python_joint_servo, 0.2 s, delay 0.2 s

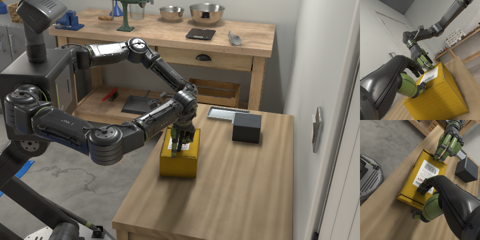R joints 85 31 -79 81 101 -80 -32, 499 -94 102, -11 -22 -97, 11 97 -23, 48, tips 15 13 124, 23 78 125, 6 76 124, -10 40 66, -21 39 60. L joints 91 38 -123 71 25 64 57, 515 81 103, 0 -77 -64, 2 64 -77, 21, tips 15 -33 122, 24 -69 125, 6 -69 125, -10 -40 66, -22 -39 59. Torso joints 342. Base. Camera 551 -1324 871, -3 88 -47, 100 5 3
right.servo_j([1.475, 0.532, -1.375, 1.414, 1.758, -1.402, -0.560])
right.gripper.move(0.048)
right.move_thumb(0.015, 0.013, 0.124)
right.move_index(0.023, 0.078, 0.125)
right.move_middle(0.006, 0.076, 0.124)
right.move_ring(-0.010, 0.040, 0.066)
right.move_little(-0.021, 0.039, 0.060)
left.servo_j([1.580, 0.671, -2.140, 1.237, 0.432, 1.117, 0.992])
left.gripper.move(0.021)
left.move_thumb(0.015, -0.033, 0.122)
left.move_index(0.024, -0.069, 0.125)
left.move_middle(0.006, -0.069, 0.125)
left.move_ring(-0.010, -0.040, 0.066)
left.move_little(-0.022, -0.039, 0.059)
torso.move(0.342)
base.move(0.000, 0.000, 0.000)

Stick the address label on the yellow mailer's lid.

right.servo_j([1.440, 0.447, -1.350, 1.381, 1.750, -1.330, -0.529])
right.gripper.move(0.056)
right.move_index(0.023, 0.082, 0.125)
right.move_middle(0.007, 0.086, 0.127)
right.move_ring(-0.010, 0.040, 0.065)
left.servo_j([1.545, 0.652, -2.137, 1.221, 0.435, 1.117, 0.974])
left.gripper.move(0.056)
left.move_thumb(0.015, 0.002, 0.125)
left.move_little(-0.022, -0.039, 0.060)
base.move(0.000, 0.000, -0.001)
